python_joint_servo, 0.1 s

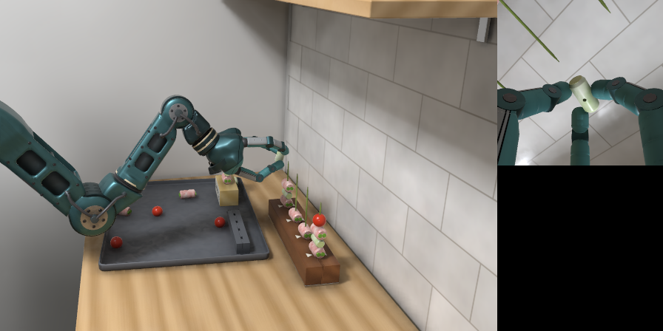R joints -11 30 112 -16 -102 -10, 680 62 208, 98 5 -17, 15 30 94, 23, tips 0 -18 151, 18 11 152, -17 10 152. Torso joints 633. Base. Camera 355 -980 587, 22 91 -35, 97 -24 1
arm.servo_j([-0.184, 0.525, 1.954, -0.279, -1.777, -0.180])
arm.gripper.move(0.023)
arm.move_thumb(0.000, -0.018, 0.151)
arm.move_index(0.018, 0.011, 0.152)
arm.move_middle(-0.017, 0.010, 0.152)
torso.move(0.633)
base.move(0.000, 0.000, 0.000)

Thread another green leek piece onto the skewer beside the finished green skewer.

arm.servo_j([-0.126, 0.605, 1.885, -0.324, -1.810, -0.595])
arm.gripper.move(0.008)
arm.move_thumb(0.000, -0.019, 0.151)
arm.move_index(0.013, 0.008, 0.150)
arm.move_middle(-0.014, 0.010, 0.151)
